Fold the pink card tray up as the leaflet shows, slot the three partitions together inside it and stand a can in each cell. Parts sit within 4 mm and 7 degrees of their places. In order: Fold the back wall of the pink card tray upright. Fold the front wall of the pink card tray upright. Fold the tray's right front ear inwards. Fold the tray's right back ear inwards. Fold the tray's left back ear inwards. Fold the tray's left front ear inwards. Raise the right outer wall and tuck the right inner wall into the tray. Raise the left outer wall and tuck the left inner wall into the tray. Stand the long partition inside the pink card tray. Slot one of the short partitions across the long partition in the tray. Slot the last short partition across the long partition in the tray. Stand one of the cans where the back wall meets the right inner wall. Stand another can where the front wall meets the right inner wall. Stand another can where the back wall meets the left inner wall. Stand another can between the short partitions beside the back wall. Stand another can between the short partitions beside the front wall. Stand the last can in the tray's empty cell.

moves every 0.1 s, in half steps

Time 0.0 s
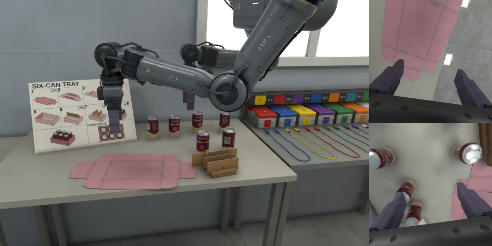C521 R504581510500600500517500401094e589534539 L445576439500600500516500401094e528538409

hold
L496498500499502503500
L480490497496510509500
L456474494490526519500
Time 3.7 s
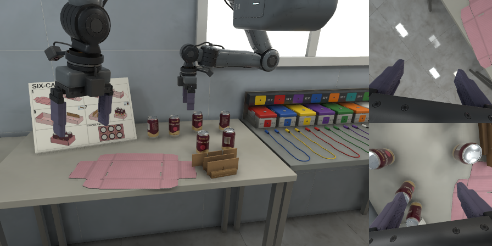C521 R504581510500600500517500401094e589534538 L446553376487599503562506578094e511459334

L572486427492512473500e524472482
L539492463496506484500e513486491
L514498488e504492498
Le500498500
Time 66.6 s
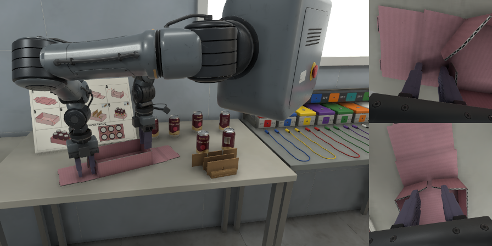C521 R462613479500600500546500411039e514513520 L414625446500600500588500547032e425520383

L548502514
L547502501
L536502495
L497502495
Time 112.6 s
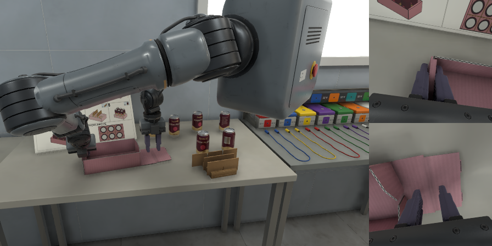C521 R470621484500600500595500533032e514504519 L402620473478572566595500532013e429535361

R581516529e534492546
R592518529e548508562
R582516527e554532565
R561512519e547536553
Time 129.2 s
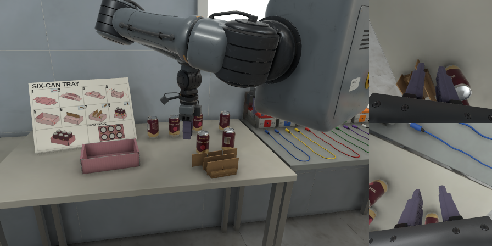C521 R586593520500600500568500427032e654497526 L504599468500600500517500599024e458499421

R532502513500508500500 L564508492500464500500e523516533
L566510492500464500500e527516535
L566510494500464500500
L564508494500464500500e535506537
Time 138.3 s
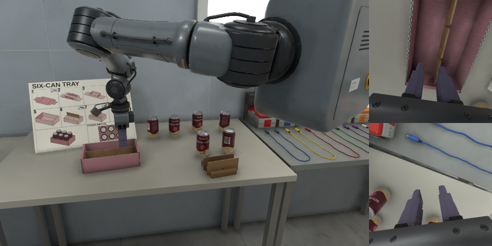C521 R590593522500600500565500424032e658499524 L441607469500600500472500596026e446505402

L600494490e502492502
L600496492e504490508
L602496492500498498500
L602496492
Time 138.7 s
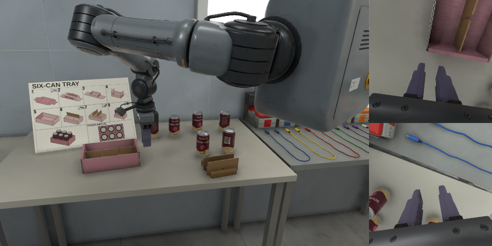C521 R590593522500600500565500424032e658499524 L467606467500600500471500596023e447504403

L600496490
L600494492
L602496492
L602496490
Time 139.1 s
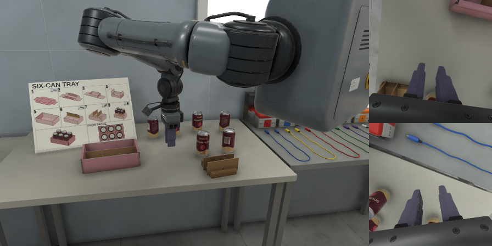C521 R590593522500600500565500424032e658499524 L489605465500600500471500596023e450505410

L600494490e532500551
L600494492e534498553
L600494492500498500500e544498560
L602496492e556480566
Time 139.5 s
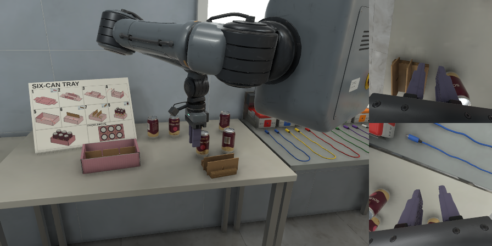C521 R590593522500600500565500424032e658499524 L512603462500600500470500595023e458505422

L600496492e560482564
L596496490e560498558
L586494491
L572496495
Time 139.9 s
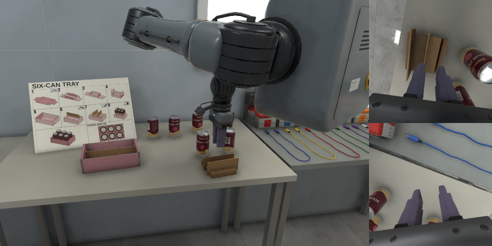C521 R590593522500600500565500424032e658499524 L531602461500600500470500595023e471503436

L548498496
hold
L502500500
hold
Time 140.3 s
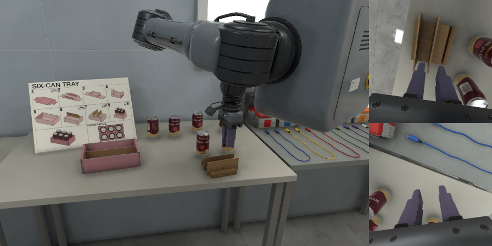C521 R590593522500600500565500424032e658499524 L539602460500600500470500595023e475504439

L500500500
L498514500
L498540500
L500558500500498500500
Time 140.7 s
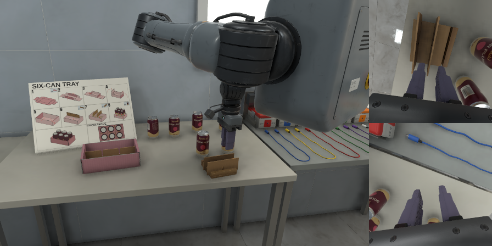C521 R590593522500600500565500424032e658499524 L539606460500600500470500595023e476507439

L502558500
L500546500
L500530500
L500516502500500500477
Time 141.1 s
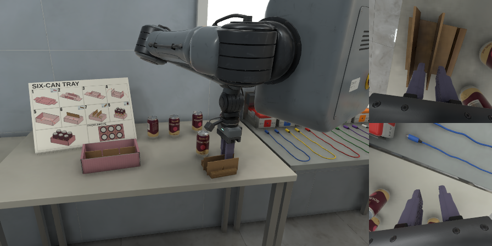C521 R590593522500600500565500424032e658499524 L539616460500600500469500595023e477514440

L500508500
hold
hold
L500500500
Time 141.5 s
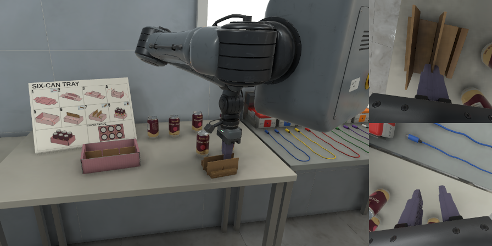C521 R590593522500600500565500424032e658499524 L539617460500600500469500595002e477515440

hold
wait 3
L500482500
L500462500
L498442500e494454496
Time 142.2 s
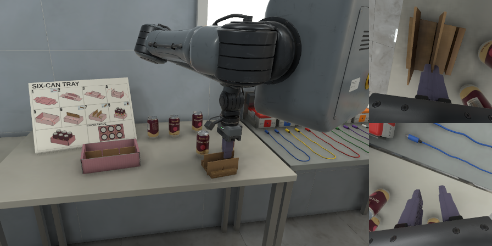C521 R590593522500600500565500424032e658499524 L539613460500600500469500595002e476513440

L500428500
L500420500e496430492
L494420502500498500500e499418486
L468432505500490500500e481436471
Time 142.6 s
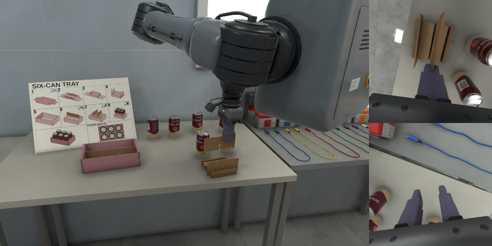C521 R590593522500600500565500424032e658499524 L538596460500600501469499595002e475497438

L440450508498482500500e454460454
L416474511498474500500e444480446
L401492514500468500500
L395500514500466500500
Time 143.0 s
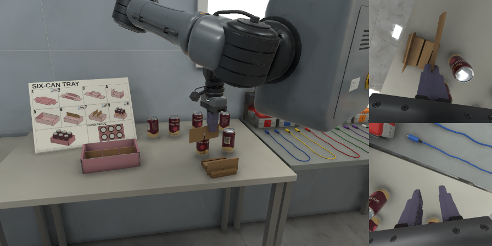C521 R590593522500600500565500424032e658499524 L521589463500600500451500587002e464492426

L393500514500468500500
L393502514500468500500
L395502514500466502500
L395500514500466502500e472496453
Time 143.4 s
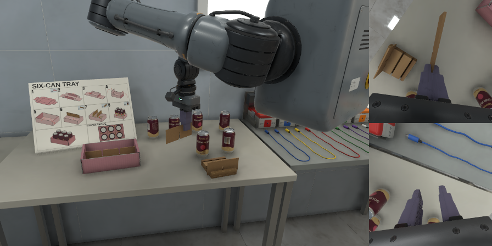C521 R590593522500600500565500424032e658499524 L498590466500600500431500572002e454493414

L395500514500468500500
L395504514500468500500
L395510514500468502500
L395514514500468502500
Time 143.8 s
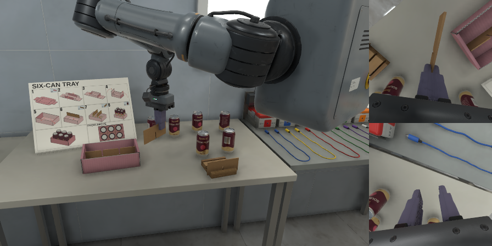C521 R590593522500600500565500424032e658499524 L474591469500600499415501553002e449494406

L397516514502466502500
L397516514502466500500e494512492
L395516514500468500500
L395516514500468502500
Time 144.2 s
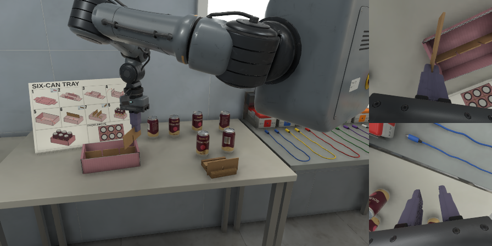C521 R590593522500600500565500424032e658499524 L451594472501600500404501529002e448498404

L397518514500468502500
L399518514500468502500
L401516514500470500500
L417514513502474500500
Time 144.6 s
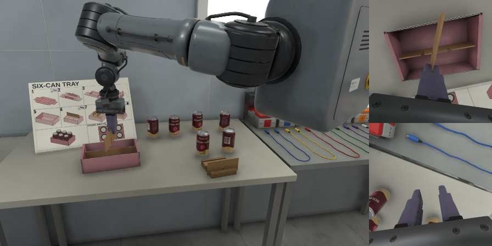C521 R590593522500600500565500424032e658499524 L431598475500600499400500508002e450503409

L438512510502480502500
L466506505500490502500
hold
hold
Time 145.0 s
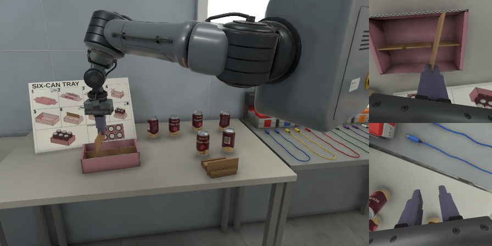C521 R590593522500600500565500424032e658499524 L420599476500600500400500496002e452507414

hold
L500508498492500500500
L502518498484498499500
L504524500488496500500
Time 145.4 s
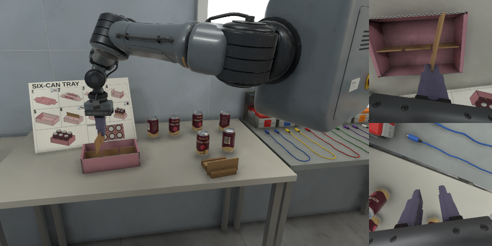C521 R590593522500600500565500424032e658499524 L420601476501600494400500496002e455509419

L500524500496490500500
L492520496500480500500
L490518498500472500500
L492516500500474500500
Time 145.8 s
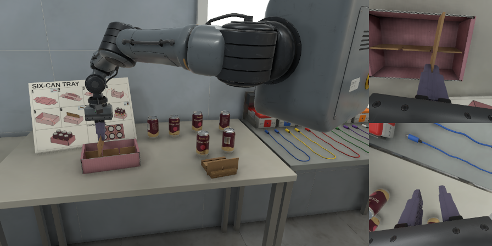C521 R590593522500600500565500424032e658499524 L419605476501600492401500485002e458514423

L496520500500480500500
L498524498500488502500
L500530498
L500532498
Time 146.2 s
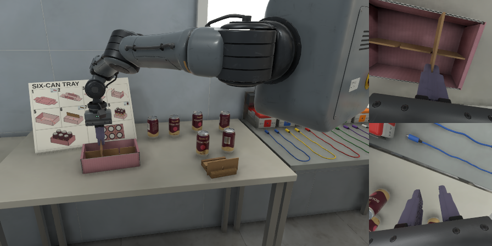C521 R590593522500600500565500424032e658499524 L418611475502600492404500472002e459518424

L500532498
L500532500e508516506
L500530500
L500518500
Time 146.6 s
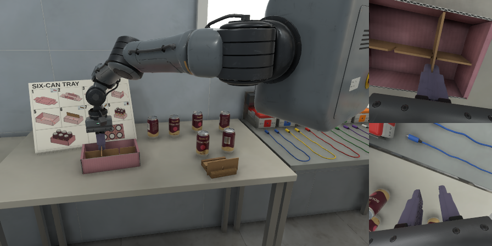C521 R590593522500600500565500424032e658499524 L419618475502600492404500472002e461522426

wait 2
L500502500
hold
L500502500500500500524
hold
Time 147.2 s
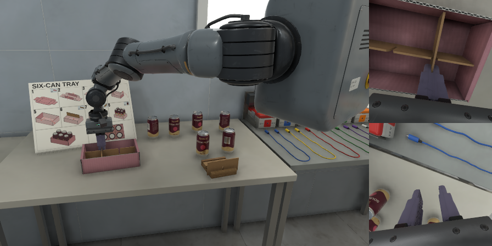C521 R590593522500600500565500424032e658499524 L419618475502600492404500472002e461522426

hold
hold
hold
hold
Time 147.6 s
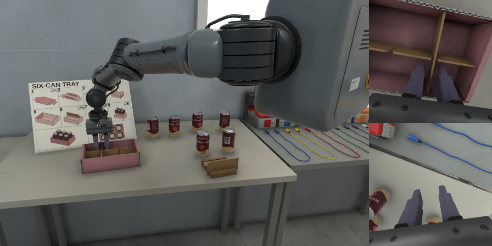C521 R590593522500600500565500424032e658499524 L419619475502600492404500472026e461523426

L500496500
L500478500
L502460500
L516450497500506500500
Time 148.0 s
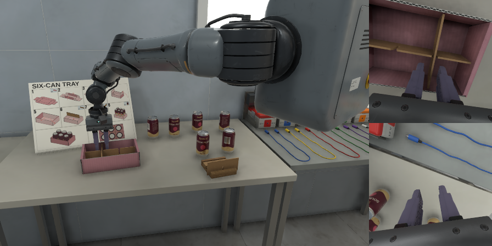C521 R590593522500600500565500424032e658499524 L419614475502600492404500472026e460519424

L538452491500514498497
L567468486502524498500
L591486483502532498500
L601496480500536498500e474470455
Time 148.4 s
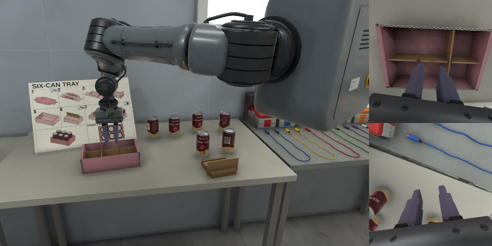C521 R590593522500600500565500424032e658499524 L430607473501600493401500486026e451510412

L603496480500536498500
L603496480502536498500
L603496480502536498500
L601496482500538498500
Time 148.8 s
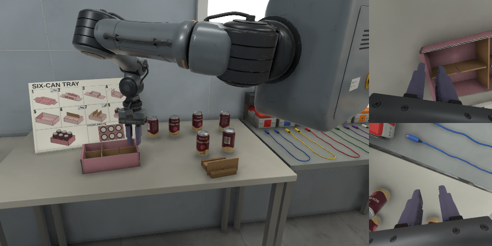C521 R590593522500600500565500424032e658499524 L452606468500600494401500513023e448506406

L601496482500536498500
L601496482502536498500
L601496480502536498500e509490516
L601496482502536498500
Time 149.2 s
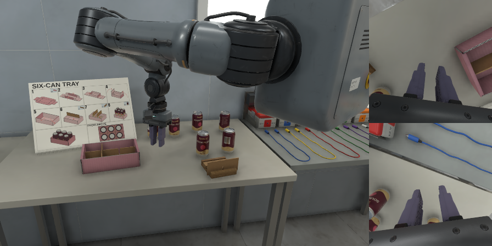C521 R590593522500600500565500424032e658499524 L477605464499600496410501544023e449504407

L601496482500536498500
L601496482500536498500
L601496482502536498500
L601496480502536498500e528496545
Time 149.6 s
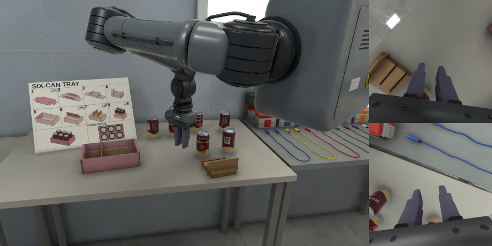C521 R590593522500600500565500424032e658499524 L500604460499600498426500567023e453504415

L601496482500536498500
L599496482502536500500
L601496482502536498500
L601494482500536498500e556496560
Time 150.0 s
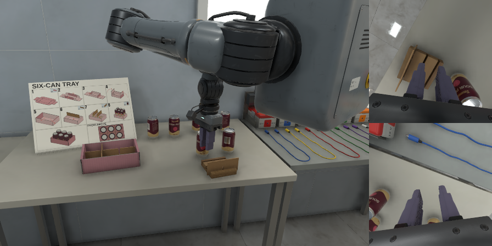C521 R590593522500600500565500424032e658499524 L519603456498600499444500583023e462504427

L599496482500534498500e574472565
L583496483500530498500e568472553
L563496486500524498500
L534498493500512498500
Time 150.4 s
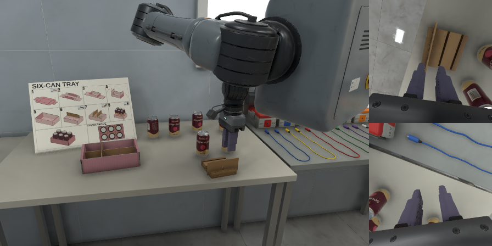C521 R590593522500600500565500424032e658499524 L540602452500600500468500595023e476500439

hold
hold
hold
L500528500
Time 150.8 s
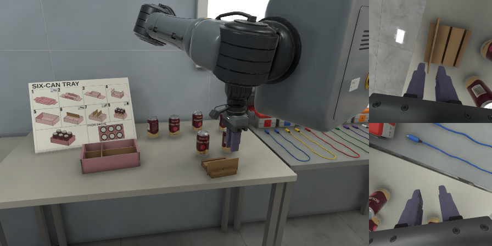C521 R590593522500600500565500424032e658499524 L542602452500600500469500595023e477501440

L500554500
L500560500
L500554502
L500540500
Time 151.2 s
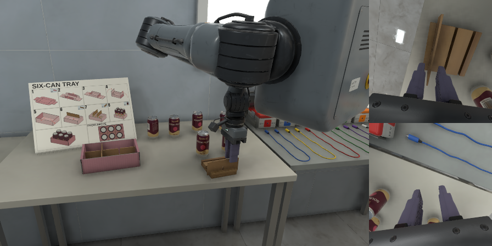C521 R590593522500600500565500424032e658499524 L542614452500600500469500595023e478510441

L500522500500500500477
L498510500
L500506500
hold
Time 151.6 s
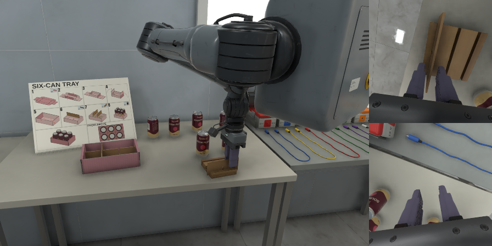C521 R590593522500600500565500424032e658499524 L542617452500600500469500595023e478512441

L500500500
hold
hold
hold
hold
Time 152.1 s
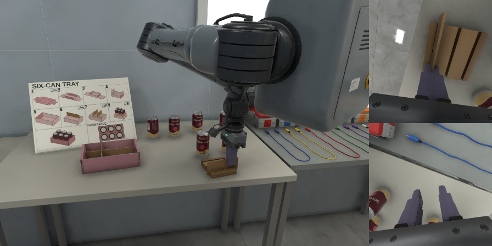C521 R590593522500600500565500424032e658499524 L542617452500600500469500595002e478512441

L500482500
L500462500e498468498
L498444500e498452496
L494432502500502500500
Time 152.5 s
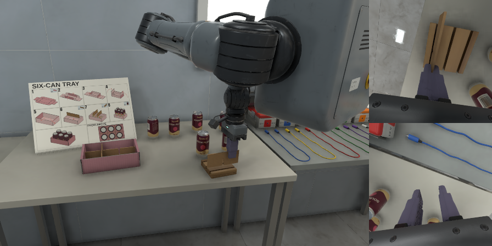C521 R590593522500600500565500424032e658499524 L541608452500600500469500595002e478506441

L476428503500510500500
L456428506500518500500
L434434510500524500500
L420448511500530500500
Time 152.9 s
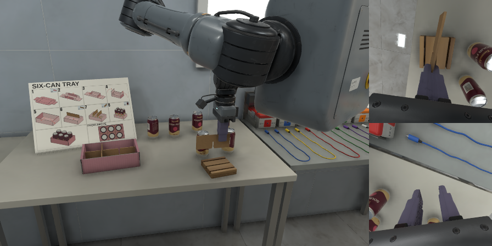C521 R590593522500600500565500424032e658499524 L532594453500600500481500598002e469494432

L414466511500534500500
L412484511498534502500
L411494513500534502500
L409500513500534500500e464486443
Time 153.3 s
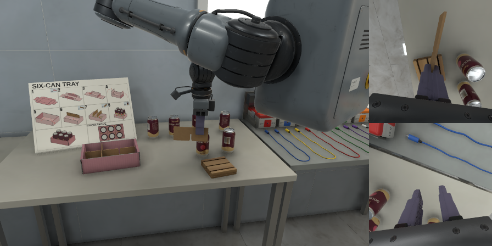C521 R590593522500600500565500424032e658499524 L510589456500600500510500599002e458489418

L410500511500536500500
L409500513500536500500
L411504513502534500500
L412508511500534502500
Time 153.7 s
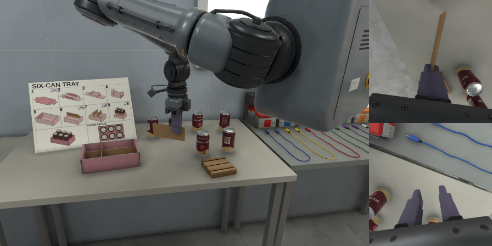C521 R590593522500600500565500424032e658499524 L493590458501600500533500594002e452487406

L410512511500536502500
L409516513500536500500e489500476
L409518513500534500500
L411518513502534502500
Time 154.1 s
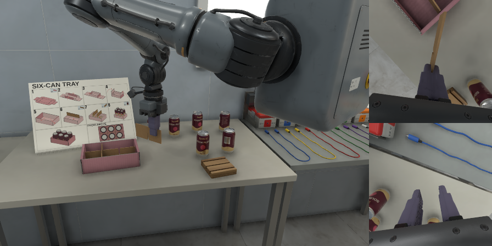C521 R590593522500600500565500424032e658499524 L470594461500600500559500580002e449488401

L411518513502536502500
L409516513500536500500e490522490
L411516513500534500500e488538494
L414518511500534500500e490534496
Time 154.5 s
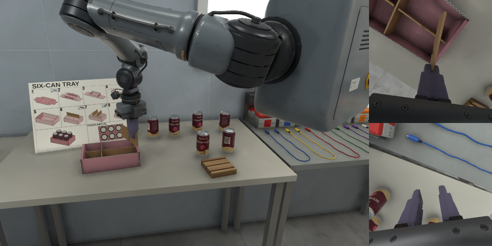C521 R590593522500600500565500424032e658499524 L450597464500600500579500562002e447493399

L426516509500530500500
L444510508500522502500e498516504
L470506505502512502500
hold
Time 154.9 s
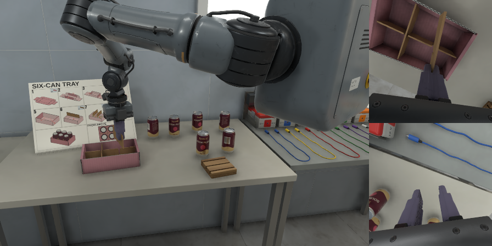C521 R590593522500600500565500424032e658499524 L440599465500600500586500551002e446497399

hold
hold
hold
hold
L498514500
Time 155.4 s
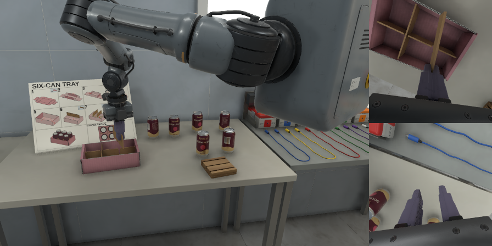C521 R590593522500600500565500424032e658499524 L440600465500600501586500551002e446497399

L498528500500502500500
L498530500500508500500
L496524500500514500500
L494518498500522500500e500514504
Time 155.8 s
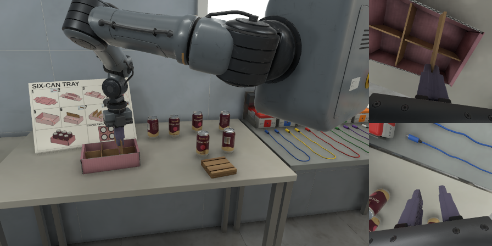C521 R590593522500600500565500424032e658499524 L439606465500600500590500543002e446500400

L492514498500528500500e498518500
L492516498500524500500e498518500
L496520498500516500500e500510502
L498524498500508500500e500512504
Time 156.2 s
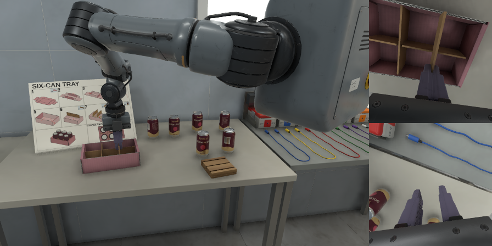C521 R590593522500600500565500424032e658499524 L438610465500600500596500529002e446503400

L500528498e502516508
L500532500
L502534500
L502532500
